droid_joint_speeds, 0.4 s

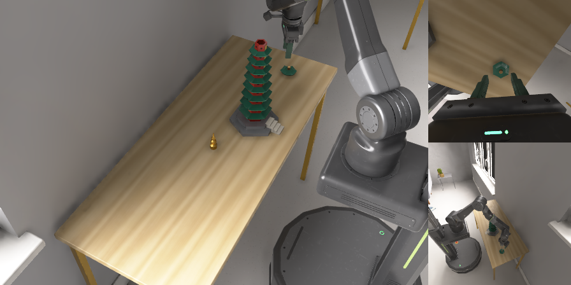R joints 39 57 72 0 51 -68, 475 -415 807, 0 0 -100, 49 -87 0, 50. Torso joints 441. Base. Camera 59 966 1852, 31 -60 -74, -89 -47 0

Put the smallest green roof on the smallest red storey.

[0.06, 0.17, 0.01, 0.00, -0.19, 0.14, 0.33, 0.000, 0.000, 0.000, 0.000]
